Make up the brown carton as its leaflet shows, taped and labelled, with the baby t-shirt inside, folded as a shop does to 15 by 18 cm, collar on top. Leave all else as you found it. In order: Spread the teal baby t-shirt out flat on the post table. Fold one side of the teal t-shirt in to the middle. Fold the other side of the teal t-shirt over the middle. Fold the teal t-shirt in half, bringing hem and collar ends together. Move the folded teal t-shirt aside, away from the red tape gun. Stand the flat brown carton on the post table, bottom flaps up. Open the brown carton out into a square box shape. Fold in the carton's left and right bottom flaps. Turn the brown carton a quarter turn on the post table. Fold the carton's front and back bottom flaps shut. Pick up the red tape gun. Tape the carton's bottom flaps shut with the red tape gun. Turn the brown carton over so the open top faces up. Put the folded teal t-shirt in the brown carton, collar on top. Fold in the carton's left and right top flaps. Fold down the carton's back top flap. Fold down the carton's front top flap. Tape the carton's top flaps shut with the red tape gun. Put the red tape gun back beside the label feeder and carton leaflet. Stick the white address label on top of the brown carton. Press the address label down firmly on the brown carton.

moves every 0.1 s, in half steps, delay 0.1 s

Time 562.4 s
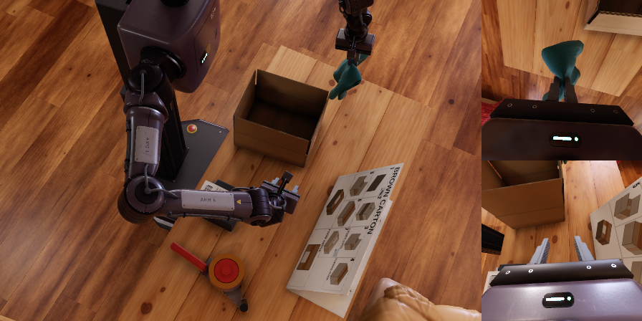C565 R539860399529571564591500459050e448775355 L595852501513599495406514532008e552760567

hold
hold
hold
hold
hold
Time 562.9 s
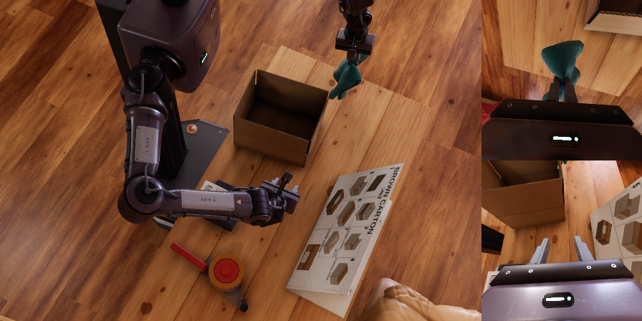C565 R539860399529571564591500459050e448775355 L595852501513599495406514532008e552760567

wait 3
L497492503
L497486503499500498500
L494474502
L492464503499500498500
L490454501499502496500
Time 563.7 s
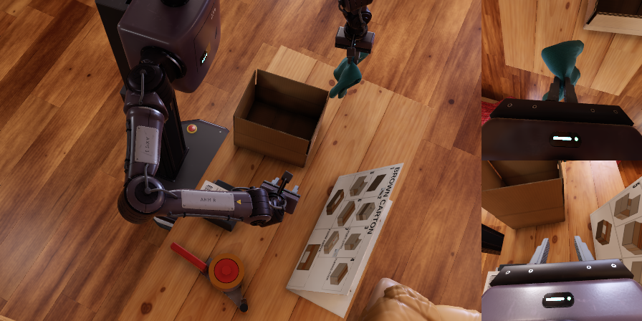C565 R539860399529571564591500459050e448775355 L594849501514599495407515532008e551759568

L490448501499502496500
L490440501499500496500e487472506
L488436502499500496500e484462503
L486434503499500496500e482460504
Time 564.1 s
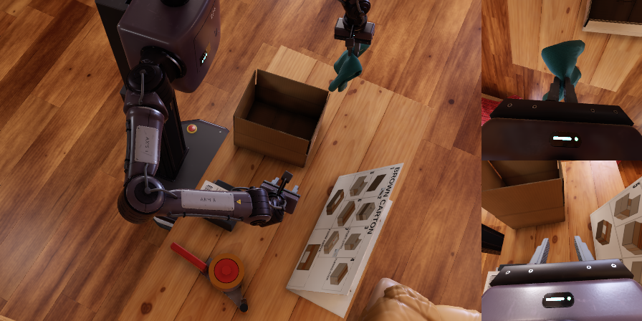C565 R539860399529571564591500459050e448775355 L592836501517598493407518533008e547753571

L484432503499500496500e478456503
L484432501499500496500e477456502
L484432501498502494500e479464501
L484438501e477464502
